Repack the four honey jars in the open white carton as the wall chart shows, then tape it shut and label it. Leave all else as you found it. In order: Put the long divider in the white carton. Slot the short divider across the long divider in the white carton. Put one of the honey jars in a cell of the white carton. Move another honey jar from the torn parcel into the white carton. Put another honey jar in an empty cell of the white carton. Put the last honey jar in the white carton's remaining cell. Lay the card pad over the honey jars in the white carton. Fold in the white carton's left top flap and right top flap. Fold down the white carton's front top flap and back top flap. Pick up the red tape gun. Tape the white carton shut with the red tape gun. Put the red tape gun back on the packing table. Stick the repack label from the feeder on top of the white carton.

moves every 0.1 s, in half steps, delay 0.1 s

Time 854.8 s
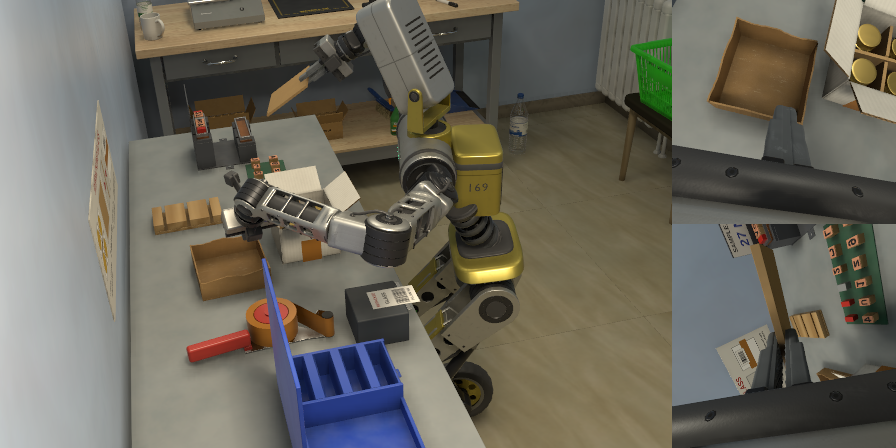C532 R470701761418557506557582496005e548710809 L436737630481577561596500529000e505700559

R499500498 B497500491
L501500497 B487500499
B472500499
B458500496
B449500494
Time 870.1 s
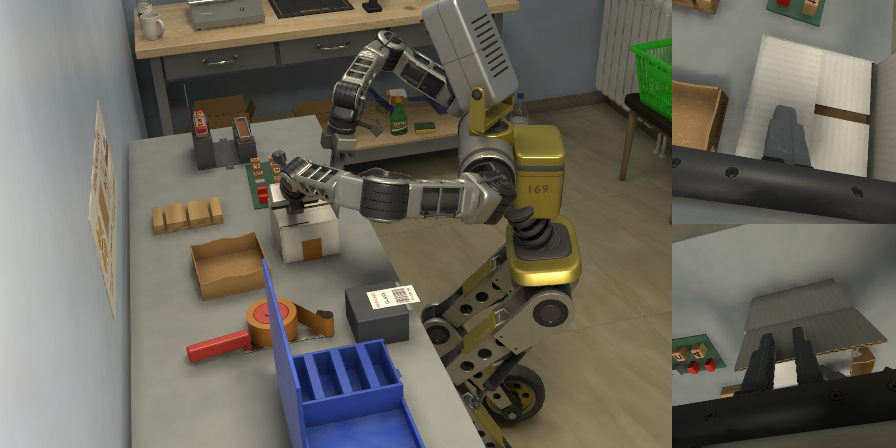C532 R485737686481598495524500403019e523682757 L459748671484576563597501524000e512692581

R444524487
R455538489
R465548492
R482548497
R496540500
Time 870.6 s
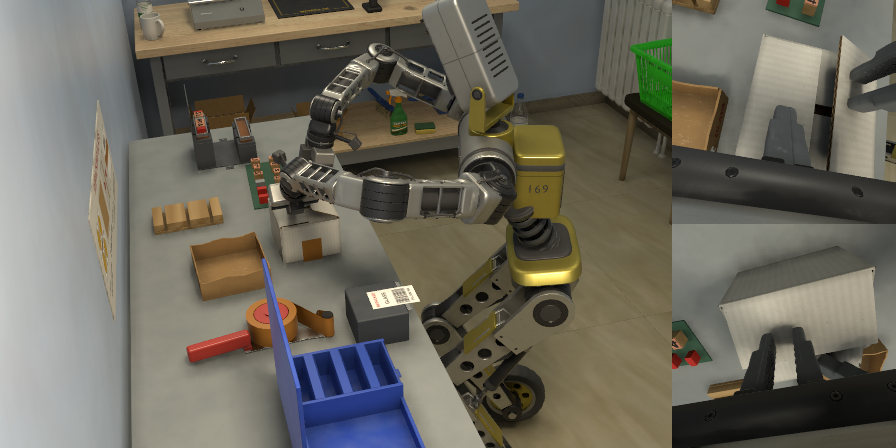C532 R472747683480598495524500403019e517689749 L459748671484576563597500524000e512692581

R503526501
hold
hold
hold
R508492502 L495494499
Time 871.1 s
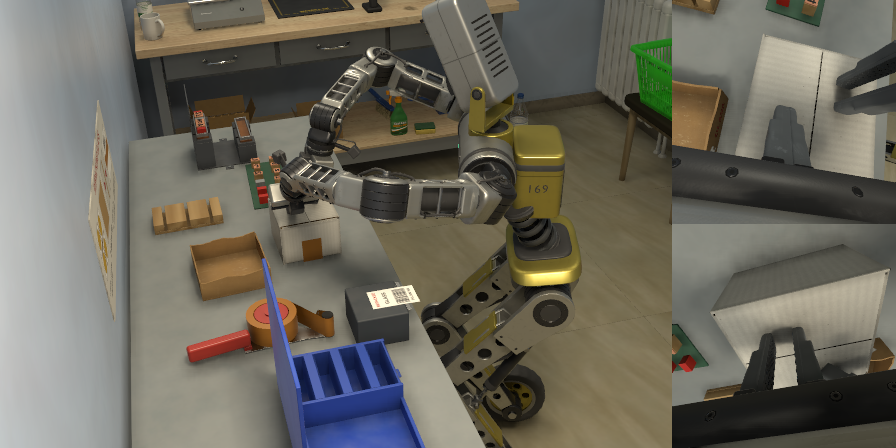C532 R472749683479598495524500403019e517690749 L459748671484576563597500524000e512692581

R512476505 L491478496
R515454510 L484452488
R516438516 L483434480499498498540
R509428523497504499500e523466516 L492428463499494494540
R496430525494510497540 L498440445497488488540
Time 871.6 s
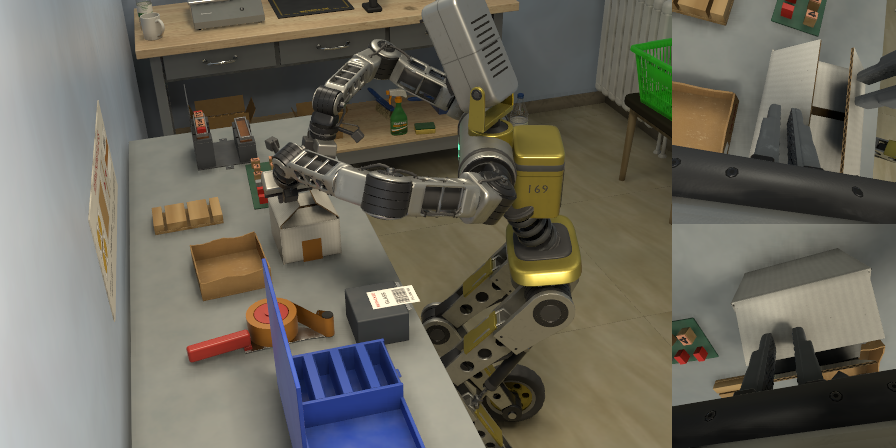C532 R475738686480598494524499403019e519686752 L456736667485577562597499525025e513690581

R483448510481528490540 L501478426495472468517e524484481
R473470490466546485540 L501514407490454448500
R465486476457556481540 L501534398487446438500
R462492471453562479530 L502542397486442436500e499520487
R461492469454566476500 L502544397484440437500e496524489
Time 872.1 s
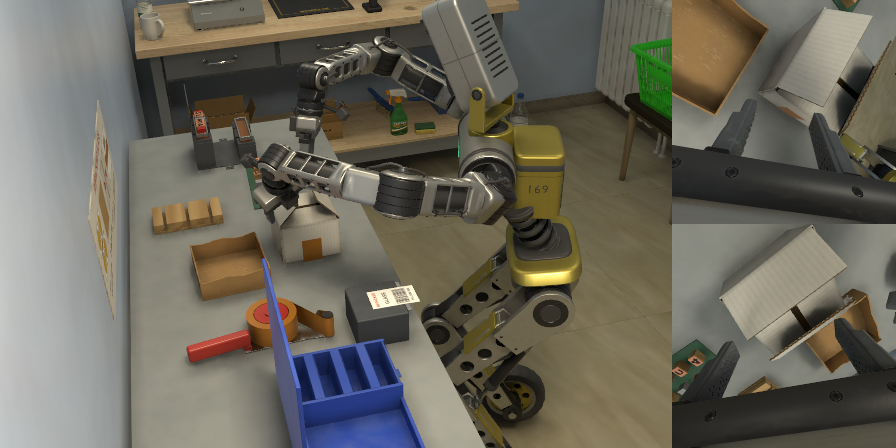C532 R467727684486594470478467408104e520687755 L457737641500586551567462564056e518689575

R460492468455564475500 L501544395483440438500e492526493
R460492468455560471500 L503542394477440441500e488530495
R461490469455558466500 L503542394472438444500e485526502
R461490469454556460500 L501542395466438446500e481526511
R461490469453552455500 L501540395463438448500e474526520
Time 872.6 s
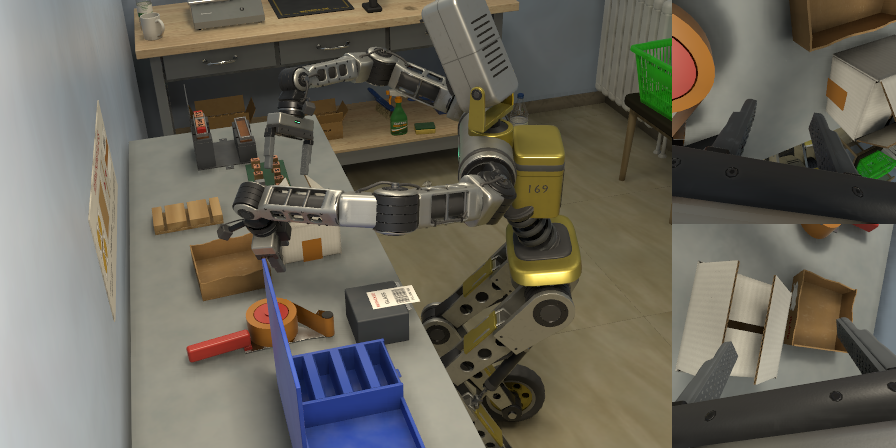C532 R457725676487581442427452451104e518692755 L457747614521590539502459591056e516695574

R460490470454550453500 L502540400463440452500
R461488472455546450500 L501536407465446456500
R463488473456542452500 L502526432474460467500
R465490476458540455500 L500516461482476481500
R474490483469530467500 L501506481491488492500
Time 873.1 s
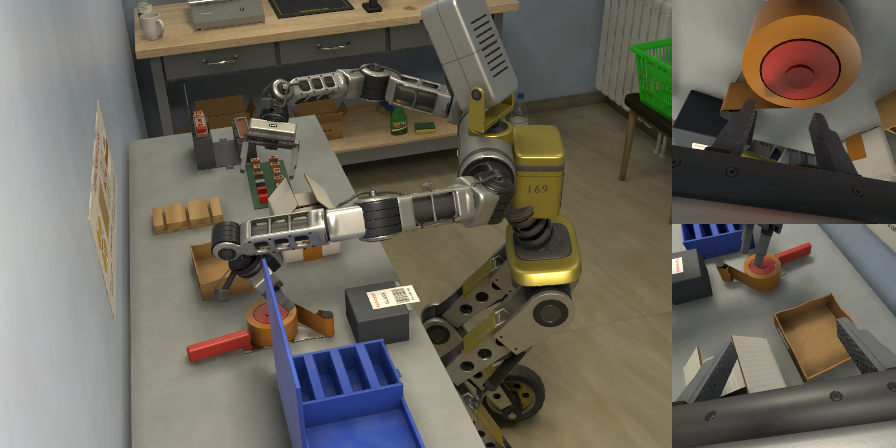C532 R446722668487556418401485506104e514702752 L458756590540587528448496585056e508703581

R482494489482518481500
R493498495492508491500
L498502501500502500500
hold
hold
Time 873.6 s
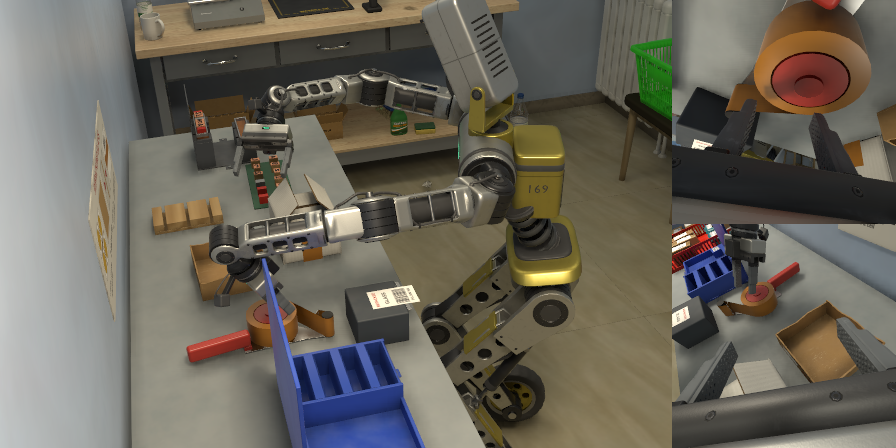C532 R443721666483547413402500519104e513705752 L458757589542587527446500584056e507704583

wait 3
L499500498
hold
hold
B502500499
B510500491
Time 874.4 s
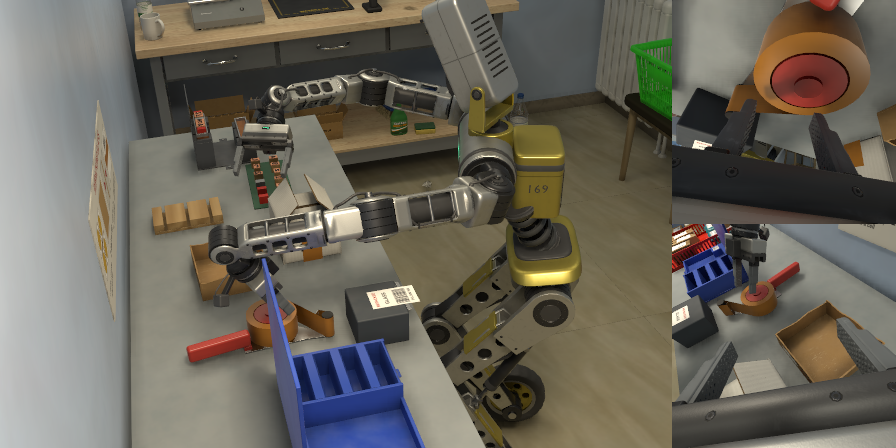C532 R443721666483547413402500519104e513705752 L458757589542587527446500584056e506704583

R499500498 B524500478
R497502502 L495502503499500498500 B539499465
B548498457
R498502504 L498502504 B549498457
B541498463
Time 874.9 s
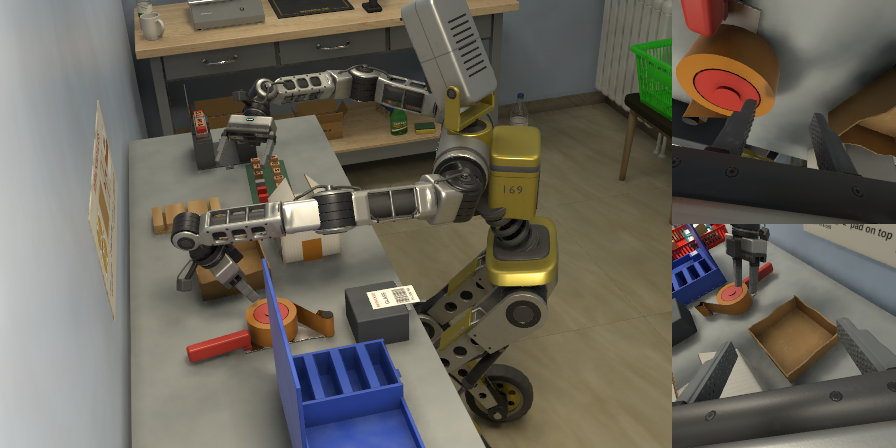C532 R428721683475547416404500528104e506705761 L435757605545587523454500589056e482705595

B528499475
L503498498 B511500489
R503498494 L504498495
hold
R500500500
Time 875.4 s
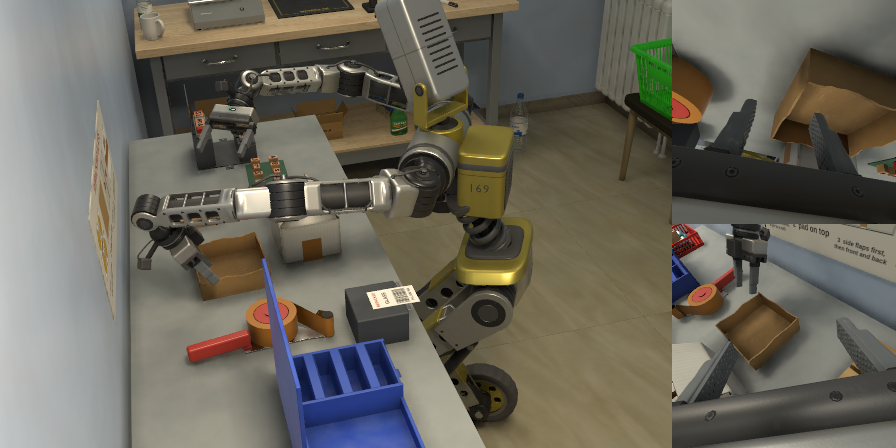C532 R416721698469547418407500536104e500705770 L417757620547586519462500592056e464705606

hold
hold
hold
L505500485
L514498464
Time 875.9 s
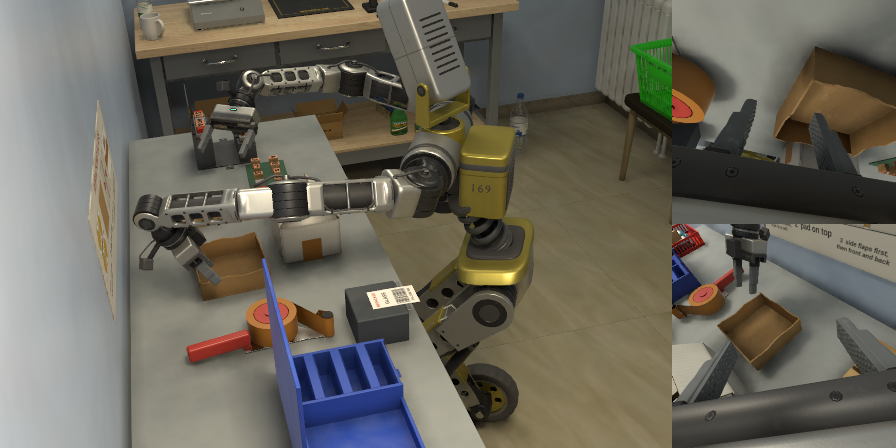C532 R417721698469547418407500536104e500705770 L418757619546587519462500592056e464705605

L525498432499500503500
L533496409e538500427
L538496395e543504431
L540496389499500503500
L539496392
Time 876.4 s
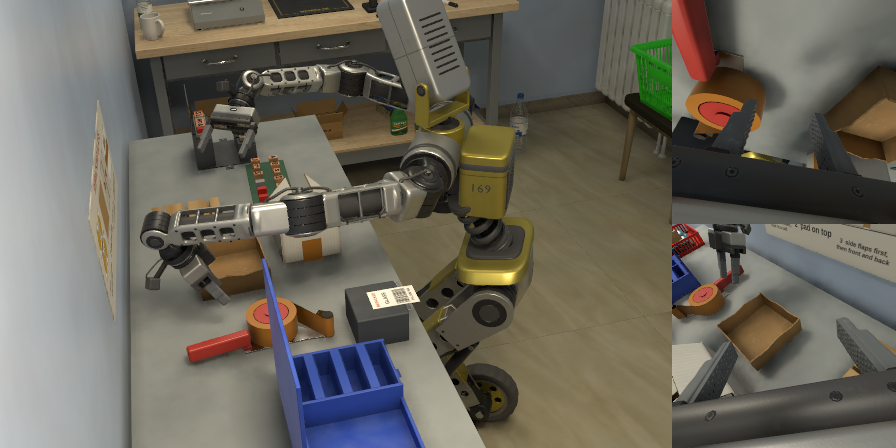C532 R417721698469547418407500536104e500705770 L426756596545587519461500592056e472704590

L538496402498500501500
L528498426498500501500
L517498453
L509498479
hold
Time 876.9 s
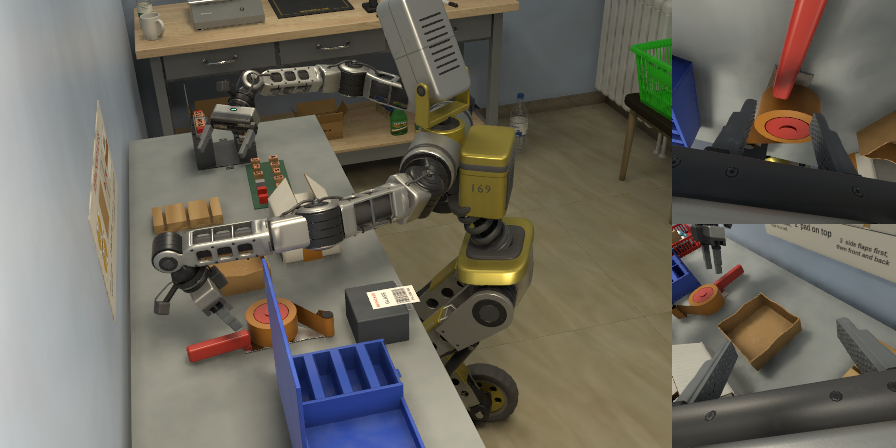C532 R417721698469547418407500536104e500705770 L434755576543588518461500592056e480705580

L500500500
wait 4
L503500501
hold
hold
hold
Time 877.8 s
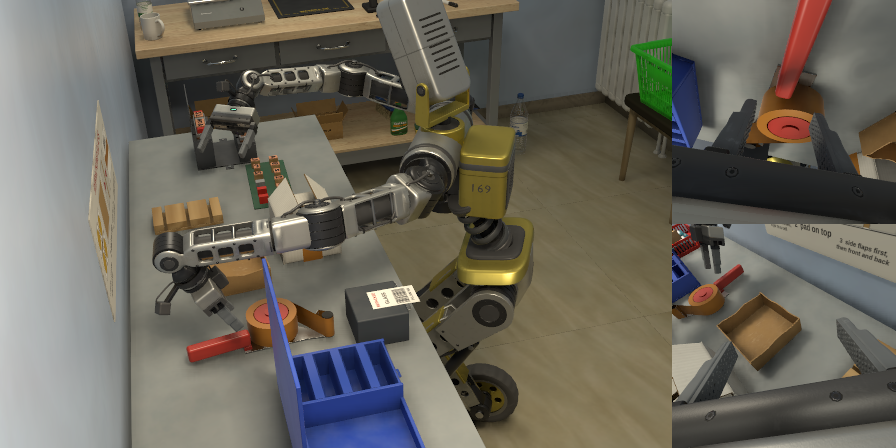C532 R417721698469547418407500536104e500705770 L434755576543588518462500592056e481705579

L497510499
L496522498
L496538498500504500500
L496552498
L501554502500504500500
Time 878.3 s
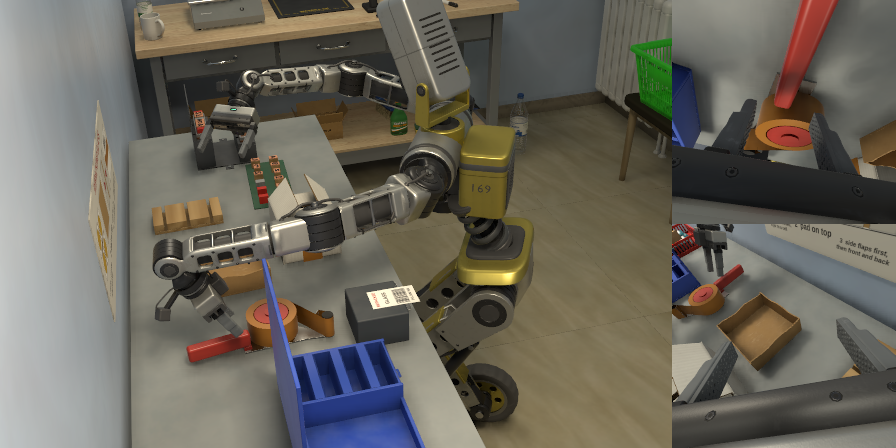C532 R417721698469547418407500536104e500705770 L433760575544588518462500593056e480707580

L507548505
L512536505
L511524503
hold
hold
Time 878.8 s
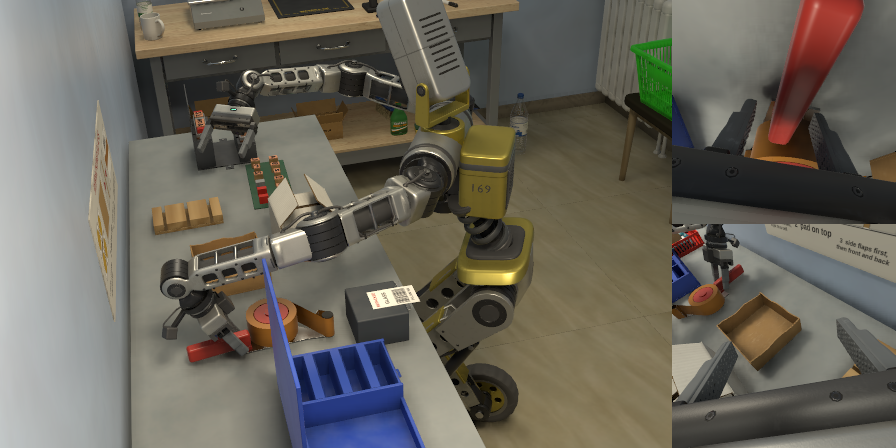C532 R417721698469547418407500536104e500705770 L435772576544588517464500593056e481710578

L500500500
L500500500500500500460
L500500500500500500460
L500500500500500500475
hold
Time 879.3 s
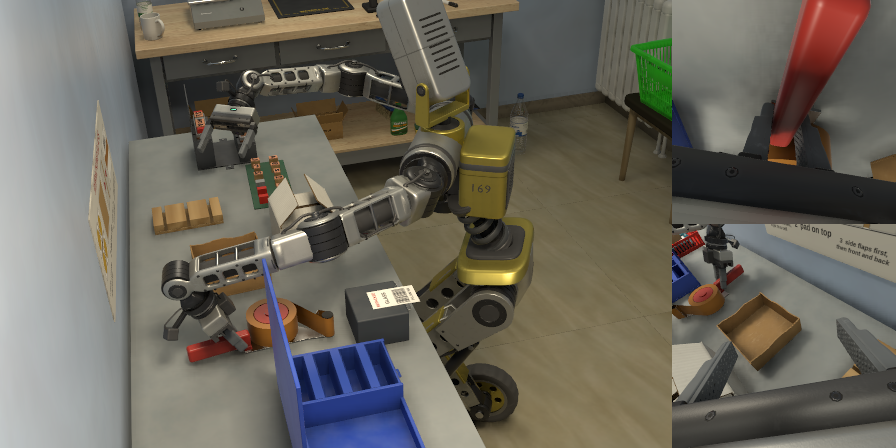C532 R417721698469547418407500536104e500705770 L435772576544588517464500593022e481710577

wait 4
R513488522502520499500 L500492500
R528478544503542498500 L500484500
R538478557502548499500 L501472502
R537490555500544500500 L501464502
R538500554500542500500 L500460500
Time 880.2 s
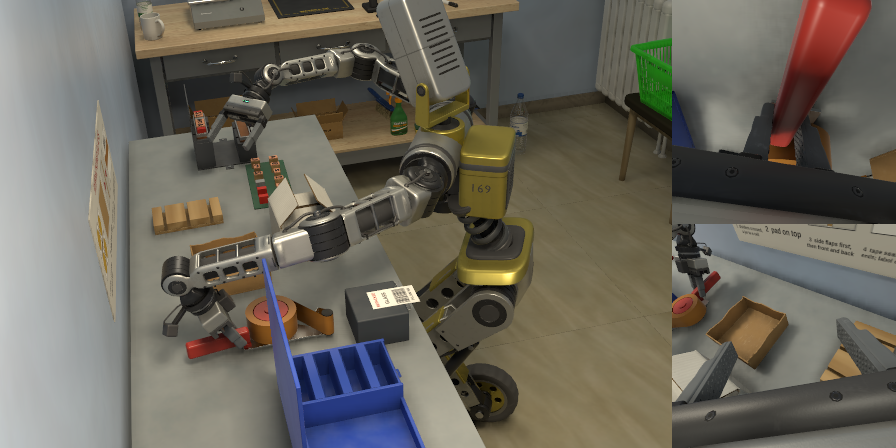C532 R422717706449549429418500558104e511695782 L435769576543589516464500593022e482709577

R541502550500540500500e577396501 L501458502
R536508542497536499500e571378463 L498458508503500501500
R528516539497534499500 L496460516505502504500
R522516545498534501500 L493462520504502507500
R516512539498528501500 L489456532506502510500
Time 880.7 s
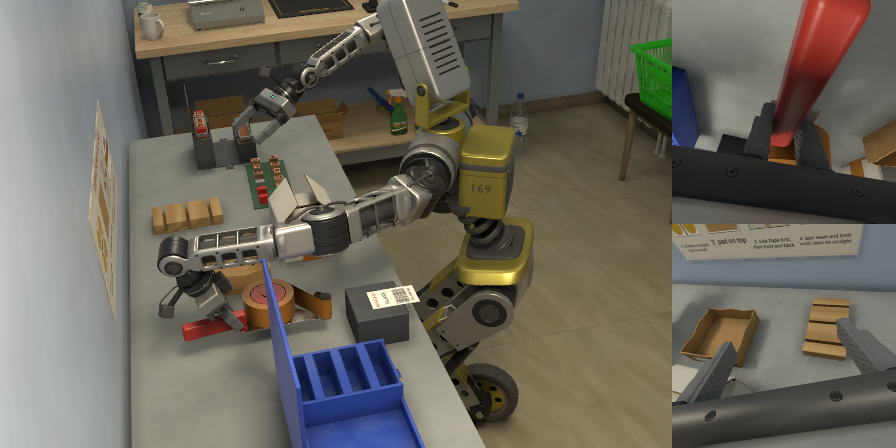C532 R431719718427548451444501583104e530668779 L435759578541589517465498593022e484706576

R508504521 L476446558512506521500
R501502506 L467438582514508531500
L464434590514508536500
L464434590516510535500
L464434590514510536500
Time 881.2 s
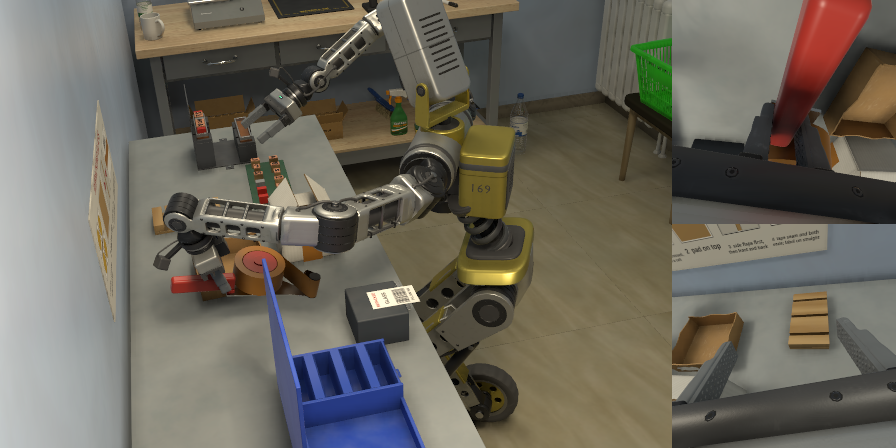C532 R433720724421547460455501589104e535660772 L427744595519595523472483594022e488702574

L464432590509508536500
L463432588507508535500
L463432588505508536500
L463432588503506537500
L463430588502506538500
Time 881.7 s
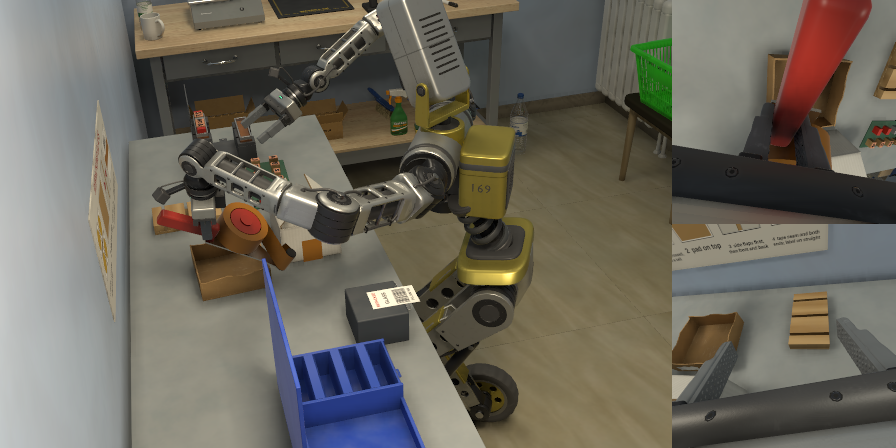C532 R433720723421547460455501589104e535660772 L417726619487595530489469594022e487697576

L463430588500508539500e490464527
L464430586502508538500e489462529
L464428586502508538500
L465428587500508539500
L465428587502506538500
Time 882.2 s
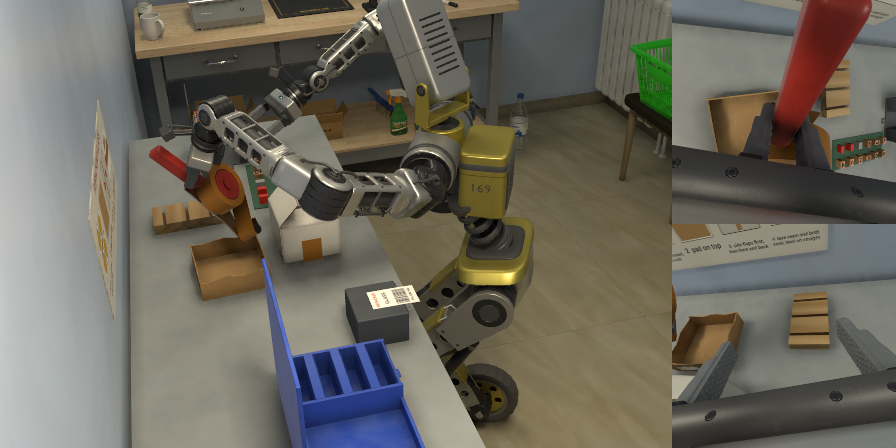C532 R433720723421547460455501589104e534660772 L407707644454583532508468595022e484688584

L465426587502506538500
L464428586500506539500
L464428586500506539500
L467430582502508538500
L474438571502506531500e492476546
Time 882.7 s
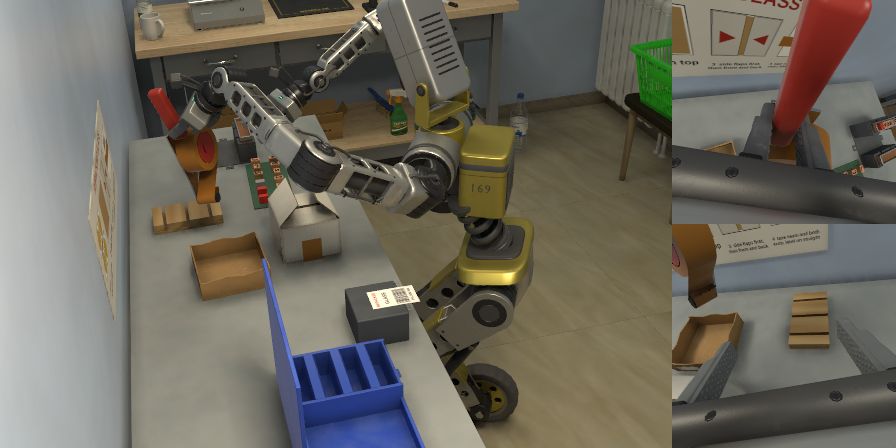C532 R433720723421547460455501589104e534660772 L397688668429561534524476594022e479680597

L481454548501504522500e497480534
L487470526502502515500
L493488508501500506500
hold
hold
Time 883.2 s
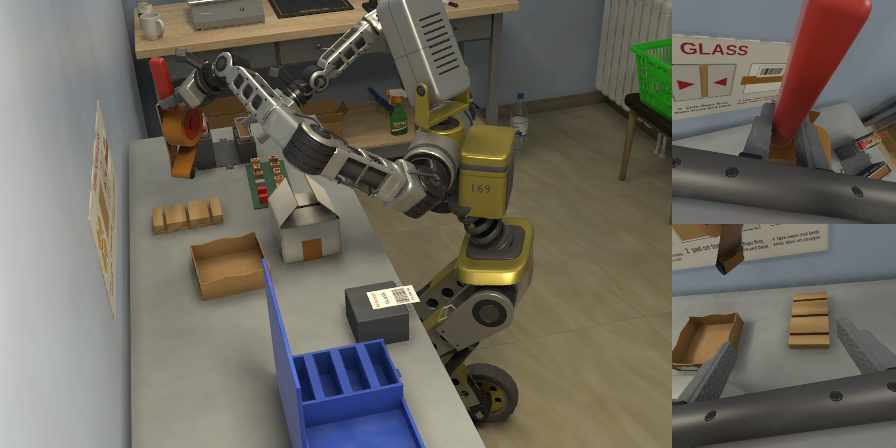C532 R433720723421547460455501589104e535660772 L393678680420546538532480593022e477676605

L502496499501500502500
hold
B499500501
B498500504
B497500509
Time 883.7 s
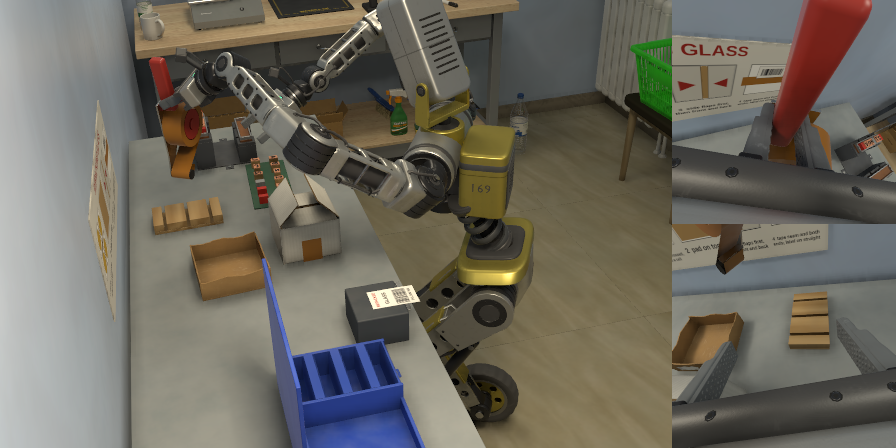C532 R433720723421547460455501589104e535660772 L393678680419546537532481593022e478676605

B496500515
B494500520
L501498497 B493500525
B491500530
B490499535
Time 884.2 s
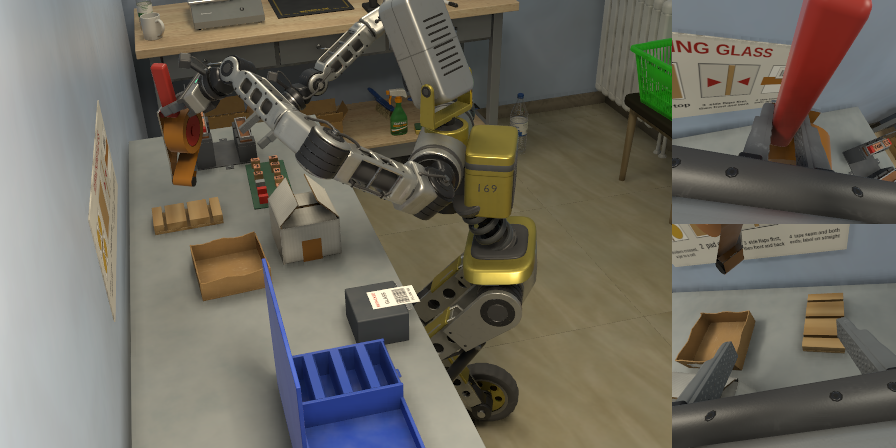C532 R434720713425547454448501586104e530660768 L396678666417546531525481595022e488676596

L502498499 B488499540
R502500499 B487500545
B485500550
R501498497 B484499554
L503496501 B483499557
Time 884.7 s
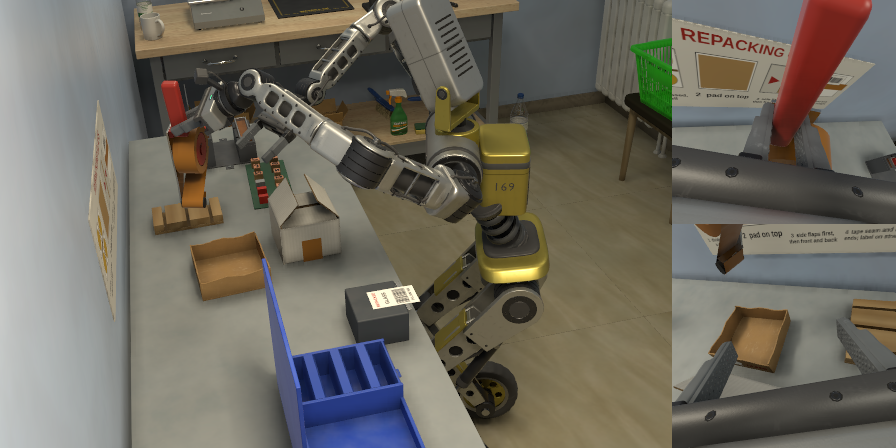C532 R436721691432547443436501577104e524660762 L406678640413546518510481598022e506676586

L503496501 B482499561
B481499565
R502500499 B480498568
B479498571
L503498501 B478499574
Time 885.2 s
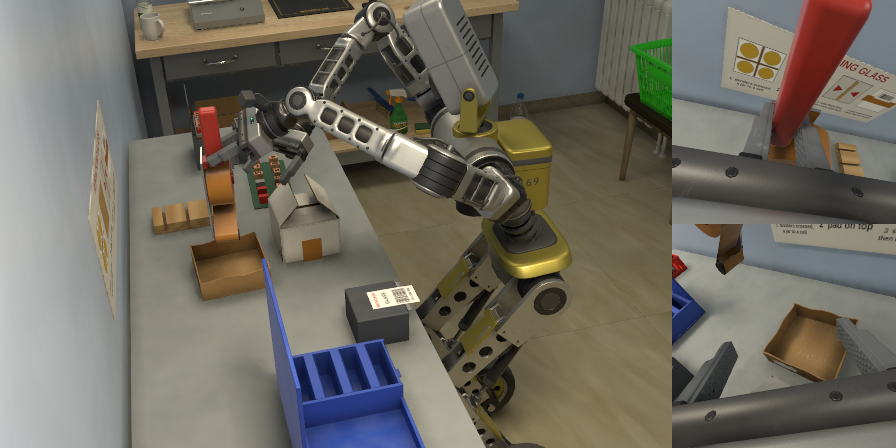C532 R448720659448547429419501559104e516660748 L431678602411546497487481597022e541676573

B478499577
B477498579
L500496500 B476498580
L501496502 B476498582
B476498583
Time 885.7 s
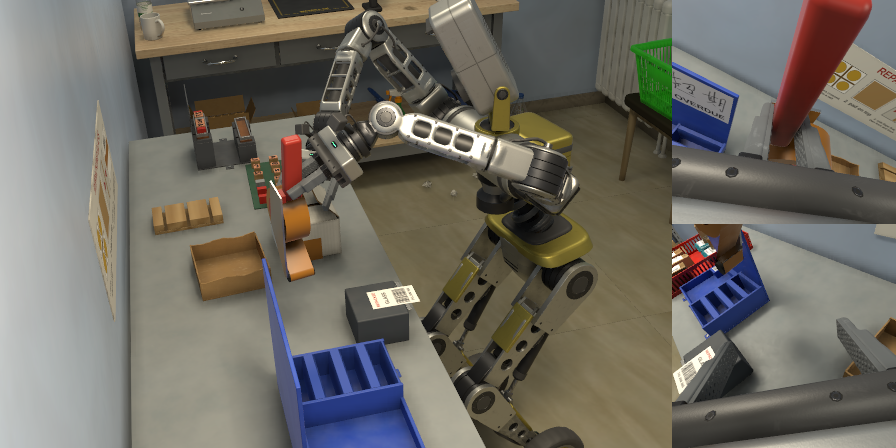C532 R471721624471547416406501533104e510660729 L472678565416546471459481589022e586676570

B476498584
B475498584
B475498584
B476498584
B476498583
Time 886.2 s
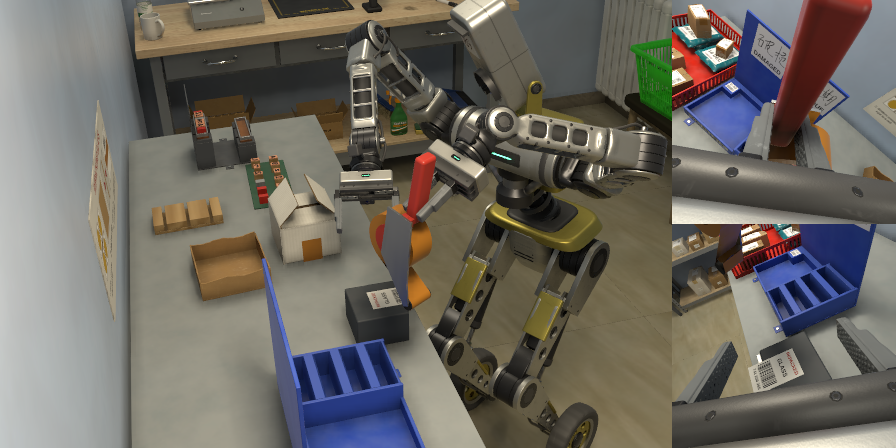C532 R508720596500547412400501501104e511660708 L528678540430546446432481571022e634676582

B476498582
B476499581
B477499580
B477498578
B478498575
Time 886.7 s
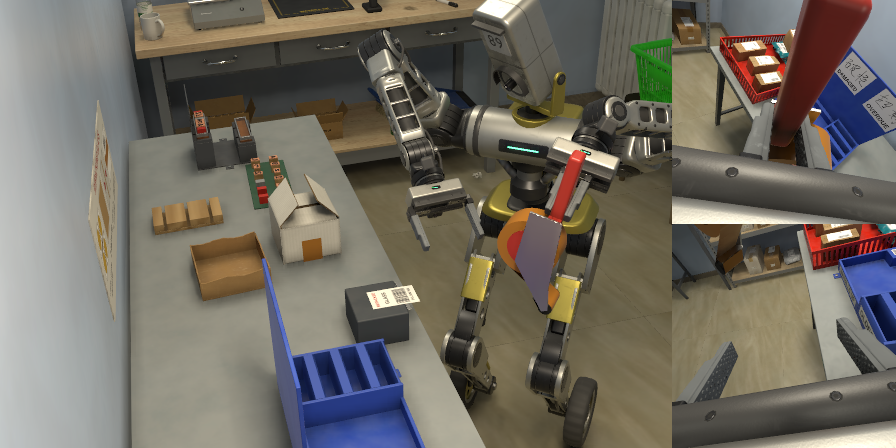C532 R550720582527547416405501469104e518660689 L587678535451546426413481546022e674676607

B479499573
B479499570
B480499567
B481499563
B483499560
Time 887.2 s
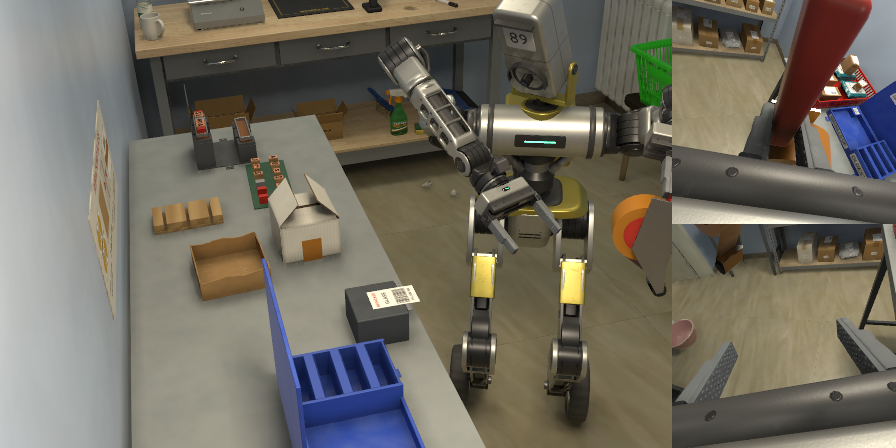C532 R590720581550547427417501444104e529660675 L638678546473546415404481520022e702676639

L498498501 B484499556
B485499551
B486499547
L497496499 B487499543
R497500499 B489500538
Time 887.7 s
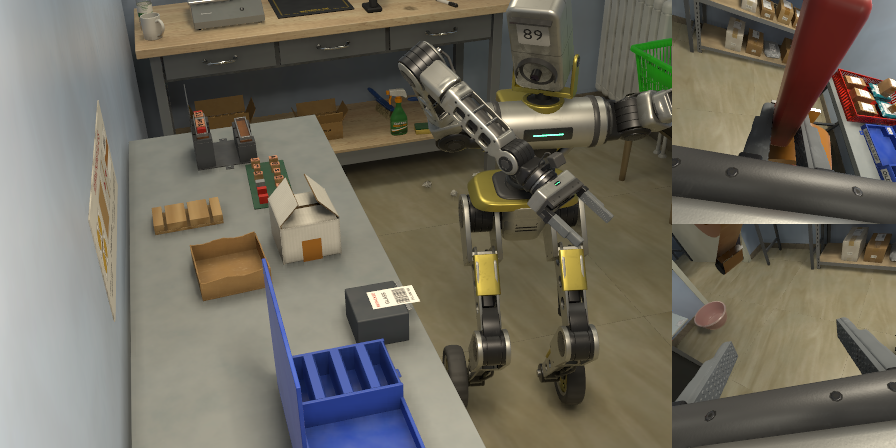C532 R618720587564547439431501428104e539660666 L673678563491546412402481500022e716676668

B491500533
B492500528
L498498501 B493500523
R498498501 L498498501 B495500517
L497498499 B496500512
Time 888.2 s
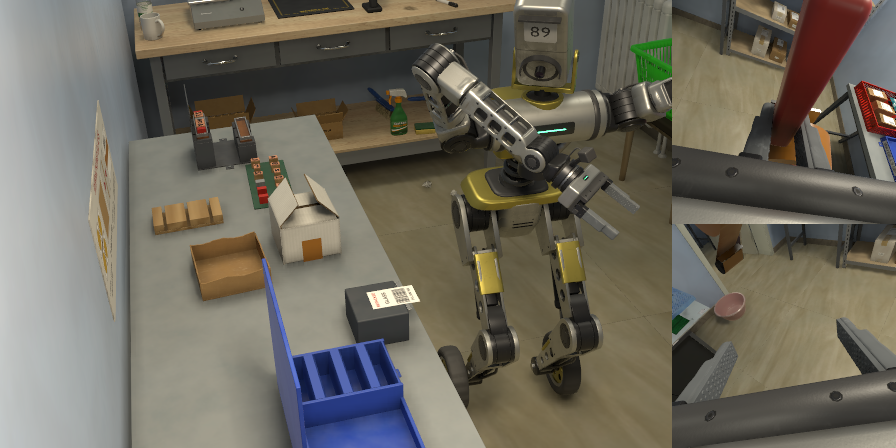C532 R634720593571547447440501420104e546660662 L691678576502546411403481488022e721676685

R497500499 B498500507
R498500501 B499500501
B500500494
B500500488
B500500481
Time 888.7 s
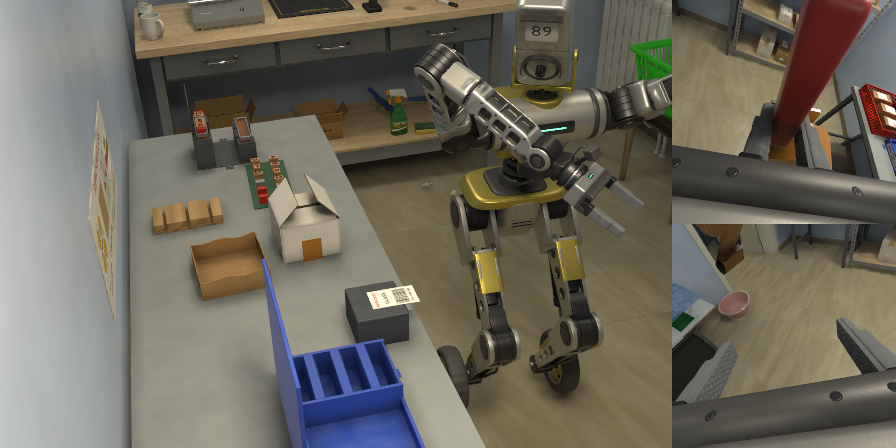C532 R636720595572547448441501419104e546660662 L693678578504546411403481486022e721676688

B500500474
L497498499 B500500467
R497500499 B500500460
L497498502 B500500454
B500500448
